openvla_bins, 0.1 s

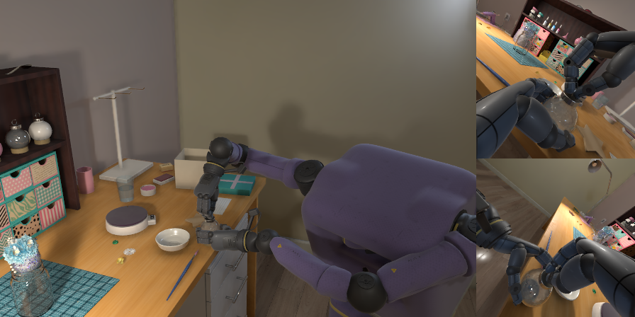R -88 165 1194, -2 95 32, -48 27 -83, 0, tips 18 33 105, 26 45 107, 7 45 107. L -84 220 1217, -45 -7 89, 88 -16 44, 59, tips 18 -3 106, 26 -77 107, 7 -77 107. Camera 682, 0 -93 -36

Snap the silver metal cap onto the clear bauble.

128 127 128 128 128 128 1 128 128 128 128 128 128 128 128 128 128 128 128 128 128 128 135 127 128 127 128 128 128 128 128 128
